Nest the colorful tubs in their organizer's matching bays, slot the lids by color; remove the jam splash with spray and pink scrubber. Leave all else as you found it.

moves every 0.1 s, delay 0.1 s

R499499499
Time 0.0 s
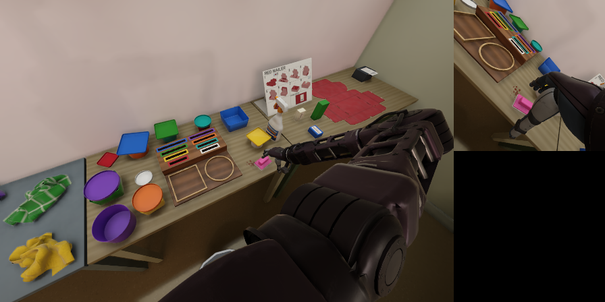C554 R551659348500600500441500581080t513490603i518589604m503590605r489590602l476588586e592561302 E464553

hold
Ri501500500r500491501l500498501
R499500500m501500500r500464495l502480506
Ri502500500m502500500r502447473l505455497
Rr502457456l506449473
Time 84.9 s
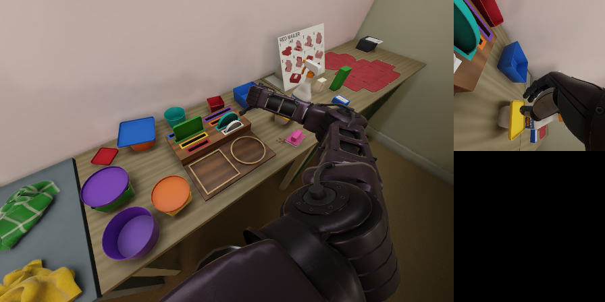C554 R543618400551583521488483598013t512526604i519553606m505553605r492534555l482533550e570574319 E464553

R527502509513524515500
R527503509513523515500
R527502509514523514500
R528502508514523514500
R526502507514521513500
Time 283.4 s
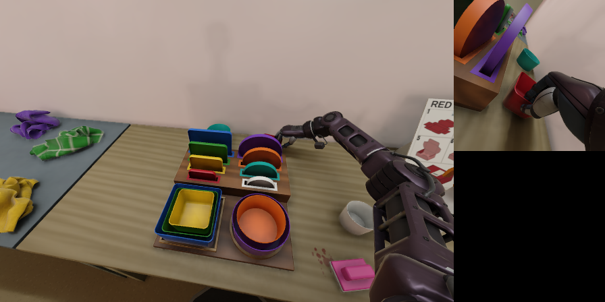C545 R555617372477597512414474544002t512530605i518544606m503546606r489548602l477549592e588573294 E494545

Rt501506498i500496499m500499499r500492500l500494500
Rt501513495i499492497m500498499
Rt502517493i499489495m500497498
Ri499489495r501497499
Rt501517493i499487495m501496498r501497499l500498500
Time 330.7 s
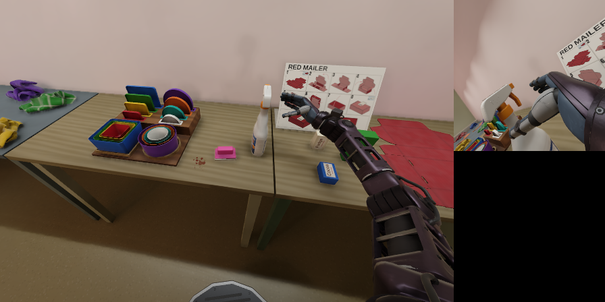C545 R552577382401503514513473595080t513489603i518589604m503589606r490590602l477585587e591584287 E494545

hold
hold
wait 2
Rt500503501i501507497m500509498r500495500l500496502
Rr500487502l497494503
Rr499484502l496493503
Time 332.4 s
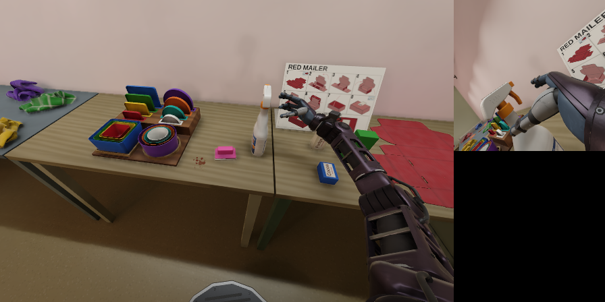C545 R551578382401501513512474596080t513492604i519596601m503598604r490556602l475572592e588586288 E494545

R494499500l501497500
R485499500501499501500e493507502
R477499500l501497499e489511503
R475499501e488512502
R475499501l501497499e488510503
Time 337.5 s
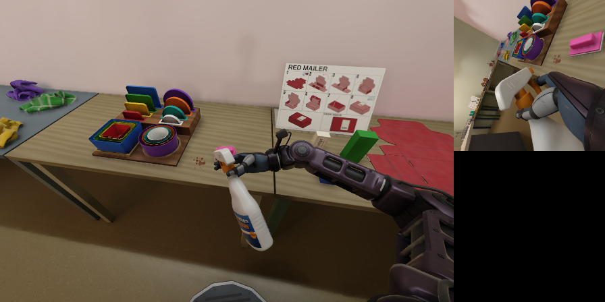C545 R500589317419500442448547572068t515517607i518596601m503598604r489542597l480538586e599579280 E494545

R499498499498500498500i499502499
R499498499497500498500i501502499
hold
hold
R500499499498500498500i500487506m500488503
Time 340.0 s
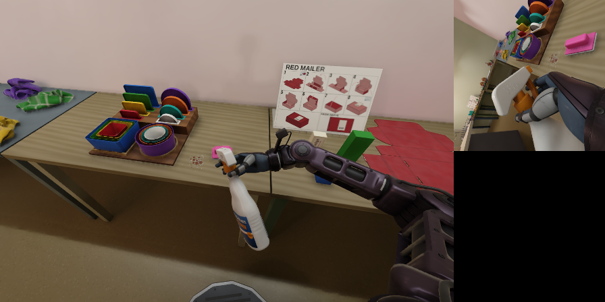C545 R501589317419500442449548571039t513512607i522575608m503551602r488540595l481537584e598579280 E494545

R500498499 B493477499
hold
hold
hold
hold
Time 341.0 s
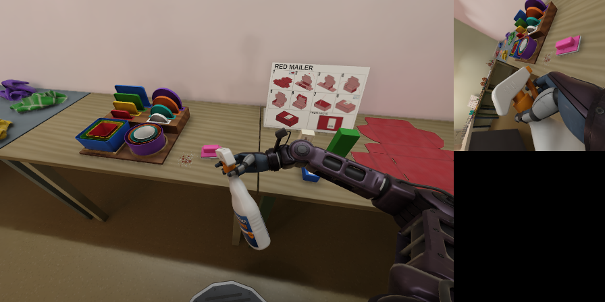C545 R500589317419500442449548571039t513511607i521575608m503551602r488540595l481537584e598579281 E494545

hold
R502490508501502500500
R505481519505504503500
R508472530508506505500
R510468535510507505500
R511464539512508505500
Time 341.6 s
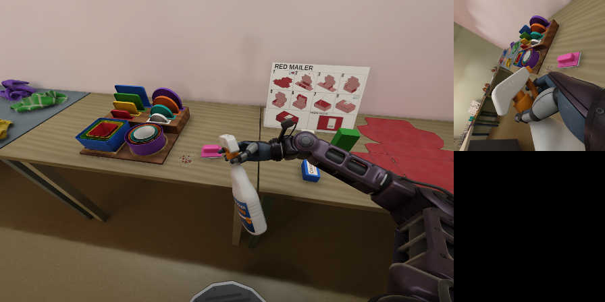C545 R503581326416500446450538578039t513511607i521575608m503551602r488540595l481537584e598579282 E494545

R511465539513509506500
R511468541513510506500
R512472543514511505500
R512478544515512504500e487503512
R512485544516512504500e485507511
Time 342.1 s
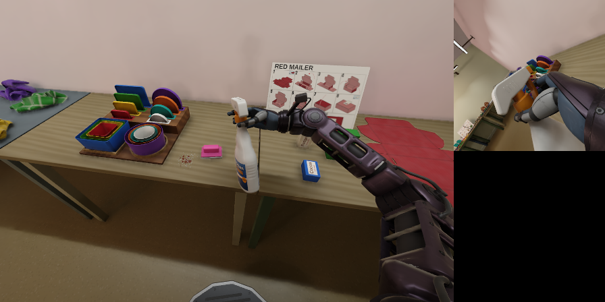C545 R509567347408502461461512591038t514511607i521575608m503551602r488539595l481536583e593579287 E494545

R512493543516513503500e483510511
R512500542516513503500e480512511
R512506542516513502500e477514511
R511510541516513501500e474514512
R510511538515513500500e473512512
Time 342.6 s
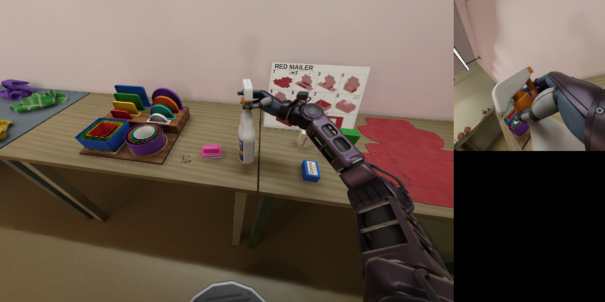C545 R515566370402505482482483597038t516512607i520575608m503550601r489539594l482535583e584584293 E494545

R509511534514512500500e473509512
R506508526511510499500e477505510
R503505518507507499500e484501507
R501501508504504499500e492499504
R500499502e496500501
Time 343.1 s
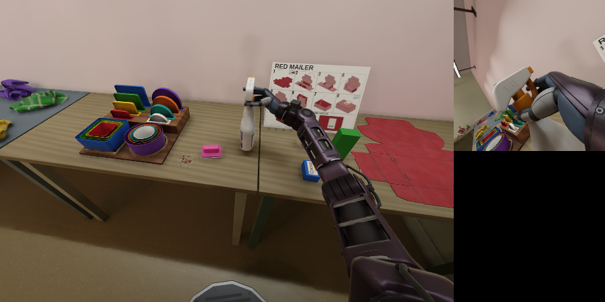C546 R519572384400506499497464593038t517512607i520575608m503550601r489538594l482534582e572589298 E494545

Re500499500
Rm501492495l502495496
R499497498500500500500m501491495
Rm501490495l502494495
R499500499500500501500t499536492
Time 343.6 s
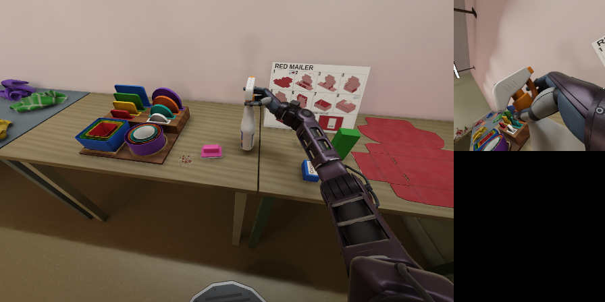C546 R519572385400506500498464593038t518512607i520575608m503549601r489538594l483533582e571589298 E494545

R498504501499500503500e495502501
R498508502498500504500e493502502
R497509502497500504500e493502502
R498508501498500503500e494502501
R499507499
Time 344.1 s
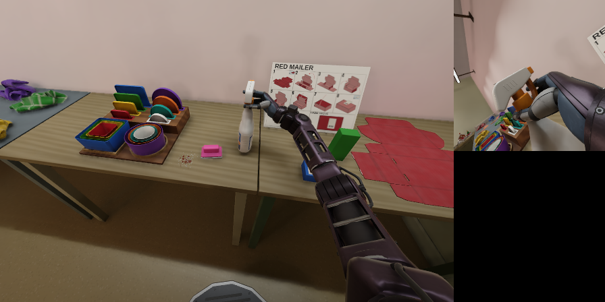C546 R518576386400500500500466594037t518511607i520575608m504548601r489537594l483533582e568590298 E494545

R499504499
hold
R499498498
hold
hold
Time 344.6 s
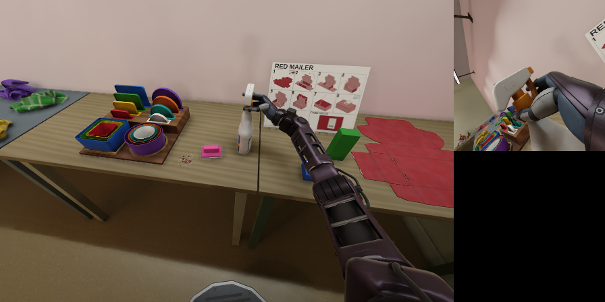C546 R518578386400499500500466594037t518511607i520575608m504548600r489537594l483533582e567591299 E494545

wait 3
R499497498
hold
R499497498
hold
hold
Rt493497500i500502500m500507499r495512507l500511506
Rt493495500i502516496r496513507l501511506
Rt494495499i502516495m501510501r497513506l501512506
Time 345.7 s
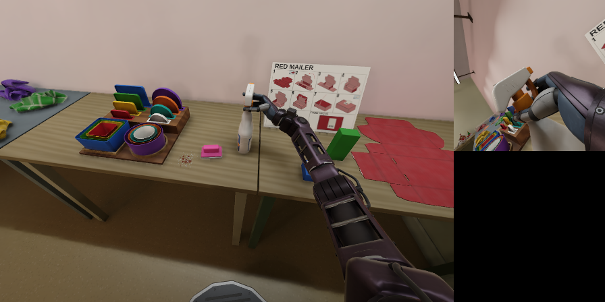C546 R518577386400499500500466594047t516507607i520579607m503554601r487543597l482537584e567591299 E494545

Rt496502500i502513495m501515504r497512503l501513504
Rt497505500i501512495m503515503r499507501l501513503
Rt499507501i500509496m504515502r499503500l500513502
R499501498t500503500i499509495m502516500l500512501
Rt499500500i498504498m499516499l500509501
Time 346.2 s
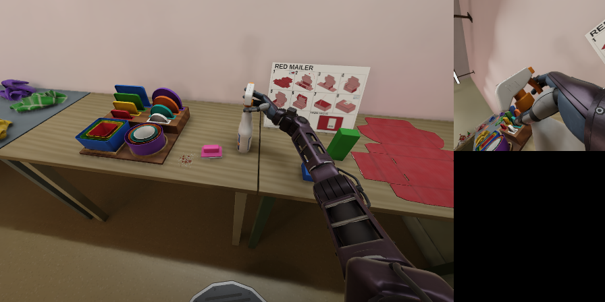C545 R518577386400500500500466594066t511508607i522598601m506577605r484558601l482554590e567591299 E494545

Rt499498500i499498501m497516498
Ri499493504m498513497
Rt500499500i501491504m499509496
Ri502491504m500504498r501495499
Ri502491504m500501499
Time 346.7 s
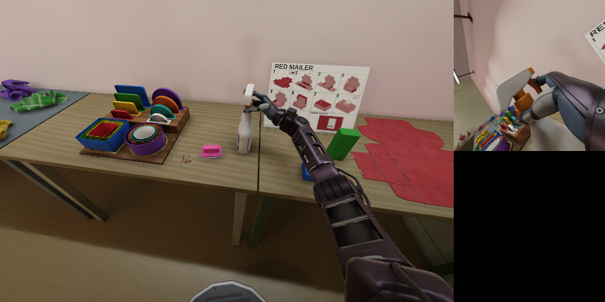C545 R519577386400500500500466594076t511506607i521592603m504597601r484560602l481557591e567591299 E494545

R499500499497500502500t501501500i501496502
R499501499491499504500t502501500i500501500m500499500
R499502499486499507500t503501499i498505498
R499503499483499509500t503501499i496508496
R504502499485499508500t499500500i497507497
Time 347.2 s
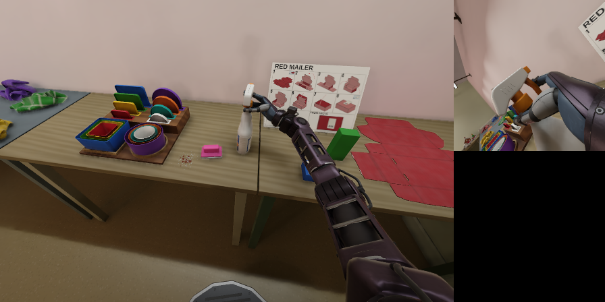C545 R518578386400493499501479598075t514507606i521592603m504597601r484560602l481557591e568591298 E494545

R509501499491499504500t496493499i499507496m500500501r503496500l499506500
R508500499t494490499i500506497m500500502r504496500l497506500
Rt495490498m499500502r505495500
Rt497493498m499501502l498504500
Rt499496499r502498500l499502500
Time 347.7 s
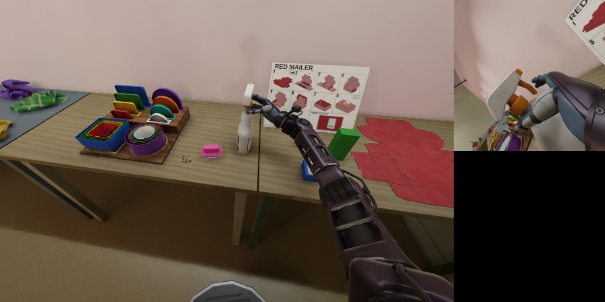C545 R521579387401488500501490600080t508497605i519600599m504597603r488557602l478562591e570591297 E494545

R504499499
R512500499500500500500
R518500499t500499500
R520500499499500500500
R520499499
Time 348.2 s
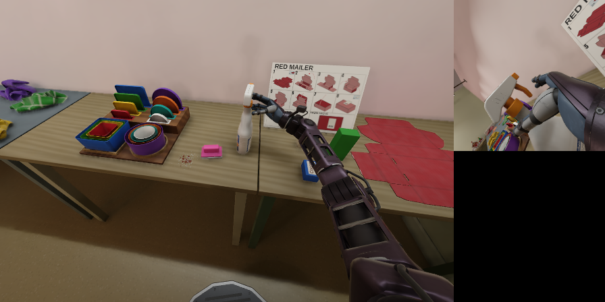C545 R526579387401487500501490600080t508493604i519600599m503598604r489556602l477563591e572591297 E494545

R520499499
R514499499
R507499499
hold
hold
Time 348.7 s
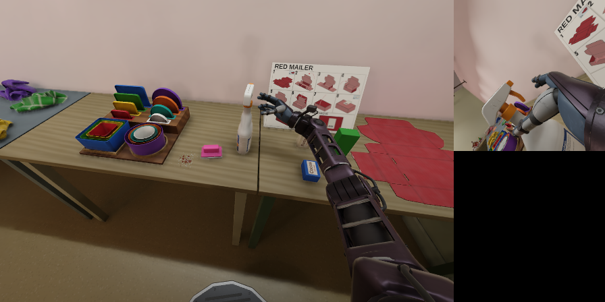C545 R533579387401487500501491600080t508493604i519600599m503598604r489556602l477563591e574589297 E494545

hold
hold
hold
R499500500
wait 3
R501493497501503496500t505509501i498482507m500483502r500513500l500508500
R504485496503506490500t505512501i498477507m500479502
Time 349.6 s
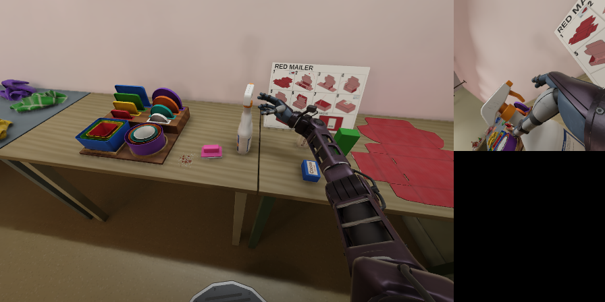C545 R533579387401487500501491600080t508493604i519600599m503598604r489556602l477563591e573588297 E494545

R507477493505509484500t504511500i499481504m500483501e527493486
R509471492506511479500t501509499i500487500m500489499e533483486
R509467491506511476500t500503500i500490500m500489500e537470486
R510464491506511473500t500504500i500495500m500495500
R510463491505510473500i500496500m500495500
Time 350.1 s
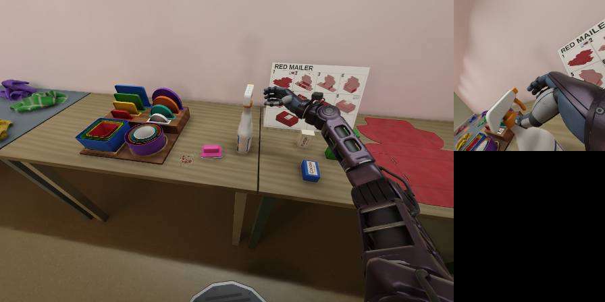C545 R537569385402515515512482598053t512508604i518573605m503574605r489569602l477571591e587582291 E494545

R510463491503510472500t501507500i500497500m500499500
R510464491502509473500t501500500i500499500
R511465492501508473500t500499500i500499500m500499500
R509471494499505477500
R506477495499504482500
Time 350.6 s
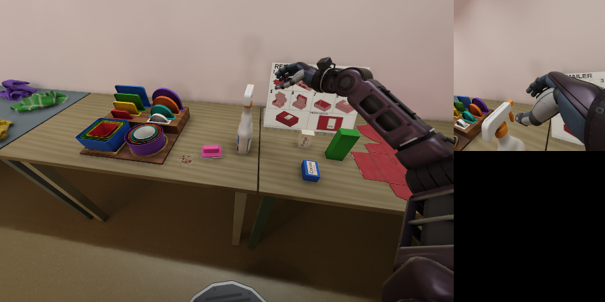C545 R543553382422555531516470594046t513511605i518569605m503570605r489569602l477571591e598560288 E494545

R503487497499502490500
hold
hold
R499499499
hold
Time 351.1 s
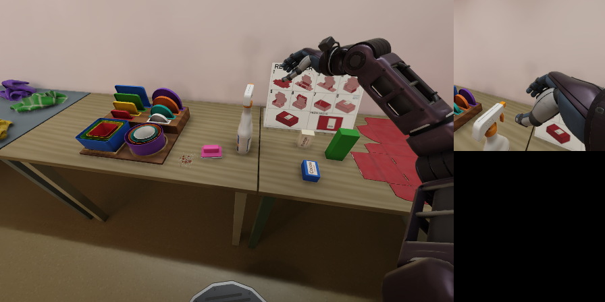C545 R546548381434568532514469594046t513510605i518569605m503569605r489569602l477571591e597554289 E494545

B500503500
B501511500
R497499499 B502523500
B503535500
B504545500
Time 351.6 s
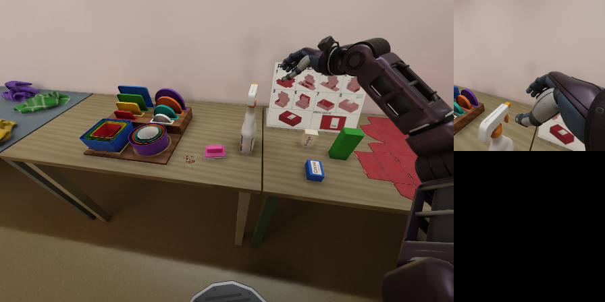C545 R545548381433567532514469594046t513510605i518569605m503569605r489569602l477571591e597554289 E494545

B505554500
B506559500
B506563501
B506564501
B506564500
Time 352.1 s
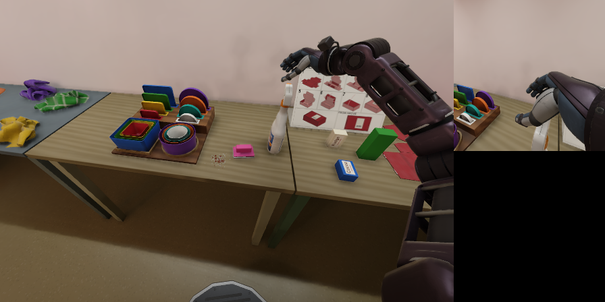C545 R545548381434567532514469594046t513510605i518569605m503569605r489569602l477571591e600554289 E494545

B506560500
B505554500
B504546500
B503536500
B502526500
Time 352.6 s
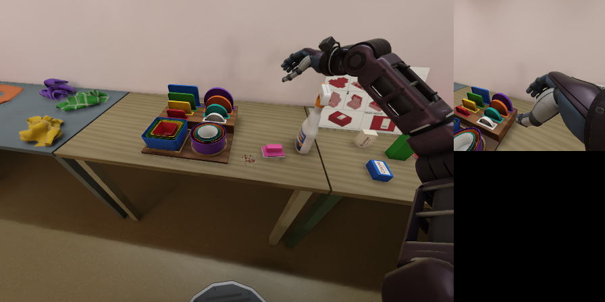C545 R546548381434568532514469594046t513510605i518569605m503569605r489569602l477571591e600554289 E494545

B501513500
hold
hold
R503509498499501496500 B500500500
R501520497499501490500
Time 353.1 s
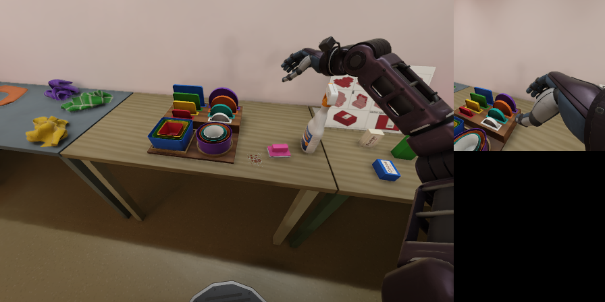C545 R546548381434568532514469594046t513510605i518569605m503569605r489569602l477571591e596554289 E494545

R501532495498502485500
R505541494496502481500
R508548494495501479500
R509552495494500478500
R508555495492500478500
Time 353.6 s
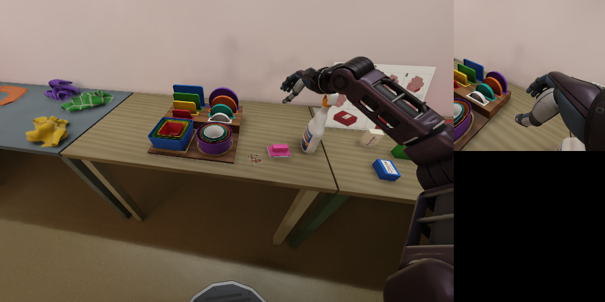C545 R549567379457585529507471595046t513510605i518569605m503569605r489569602l477571591e598557287 E494545

R508555494491499478500
R508554494490498479500e496504504
R508551495490497481500
R507545496490497484500
R506539496492498488500
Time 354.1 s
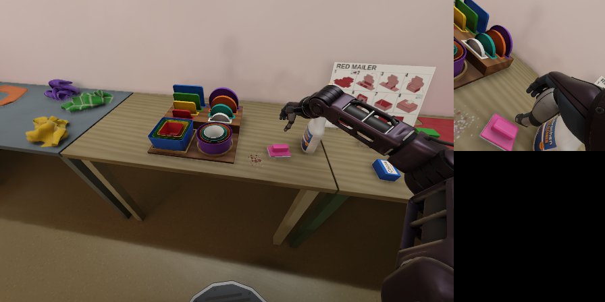C545 R555594376488598514497485599046t513510605i518569605m503569605r489569602l477571591e597560289 E494545

R504529497494498491500
R503520498495498494500
R501509498
hold
hold
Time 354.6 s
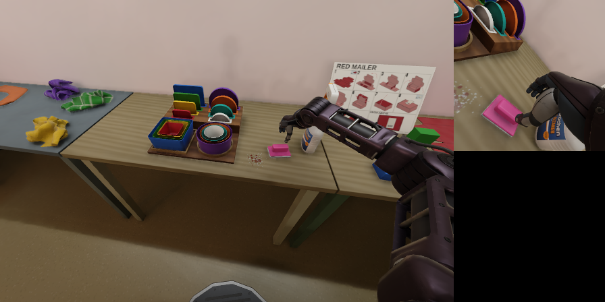C545 R558606375499600505492495600046t513510605i518569605m503569605r489569602l477571591e594563291 E494545

hold
R499511498500502500500
R499523496500504500500
R499532496500504499500
R499532498
R499529499
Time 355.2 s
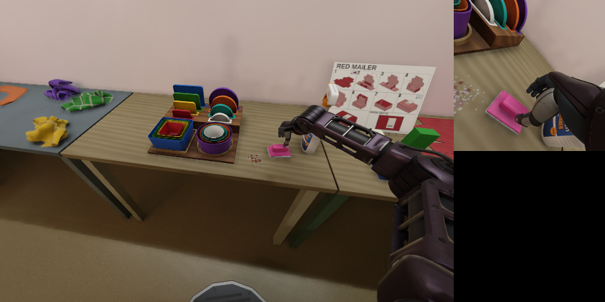C545 R557613374500600505496495600046t513510605i518569605m503569605r489569602l477571591e594566291 E494545

R499524499
R499514498
hold
hold
hold
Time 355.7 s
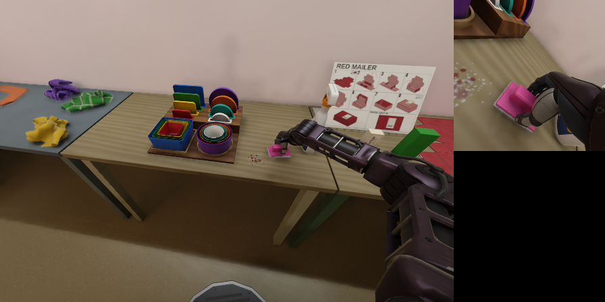C545 R557623374500600505497495600046t513510605i518569605m503569605r489569602l477571591e593571291 E494545

Rt500505500i500495500m500495500r500495500l500494500
hold
Ri500495500m500495500r500495500l500494500
Rt500504500i500495500m500495500r500495500l500494500
Rt500504500i500495500m500495500r500495500l500494500
Rt500504500i500495500m500495500r500495500l500495500
